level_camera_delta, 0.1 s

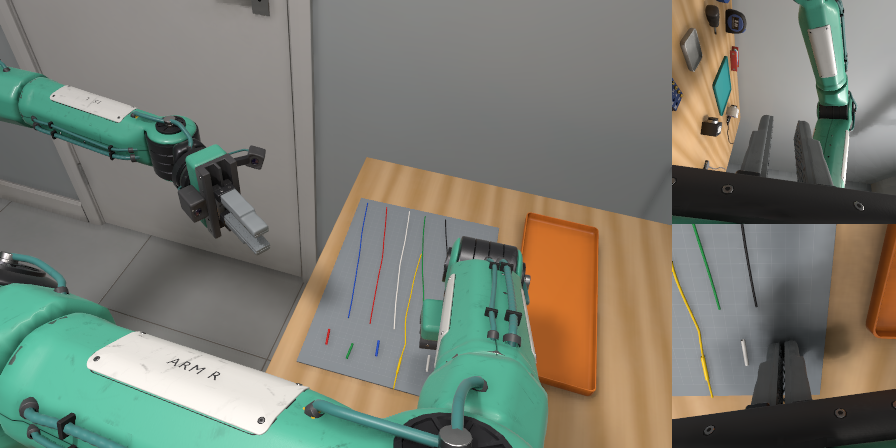R 171 691 384, 1 100 0, 99 -1 -12, 3. L -89 492 446, 62 0 -78, 1 -100 1, 20. Camera 1506, 1 73 69, 100 -1 0

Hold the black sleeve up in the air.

R500495500500500500501 L502500498500500500500
